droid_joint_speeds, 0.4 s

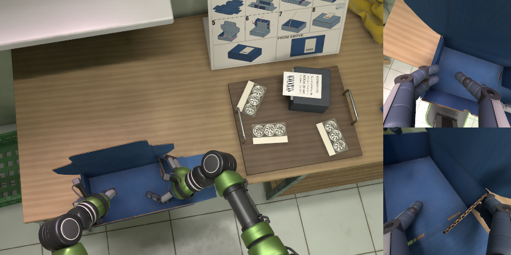R joints -15 10 65 56 -85 5, 519 75 26, 41 69 -60, 90 -40 16, 95, tips 0 -56 145, 12 56 146, -12 56 147. L joints 13 -12 113 40 -81 87, 474 239 102, 35 8 -93, 28 -96 2, 30, tips 0 24 146, 12 -23 147, -12 -23 147. Torso joints 691. Base. Camera 280 0 1354, 27 -4 -96, -17 -98 0

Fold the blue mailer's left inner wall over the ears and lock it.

[0.00, 0.00, 0.00, 0.00, 0.00, 0.00, 0.27, 0.000, 0.000, 0.000, 0.000, 0.000, 0.000, 0.000, 0.000, 0.000, -0.15, 0.23, -0.55, -0.03, 0.14, 0.67, 0.76, 0.000, 0.000, 0.000, 0.000, 0.000, 0.000, 0.000, 0.000, 0.000, 0.000, 0.000, 0.000, 0.000]
